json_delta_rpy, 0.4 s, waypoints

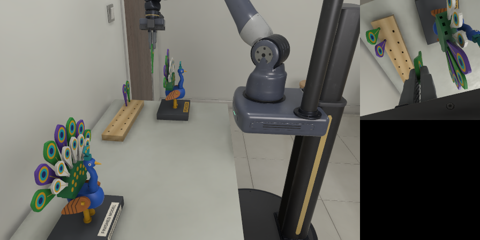R 541 -250 1082, 0 27 -96, -100 1 1, 5. Base. Camera 297 1065 1392, 8 -88 -46, -100 -9 0

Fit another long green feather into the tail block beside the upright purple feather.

{"arm": {"position": {"x": -68.1, "y": -49.1, "z": 21.7}, "rotation": {"roll": 5.5, "pitch": -0.4, "yaw": 0.2}, "grip": 0.06}, "base": {"forward": 0.0, "left": -0.1, "turn_left": 0.0}}
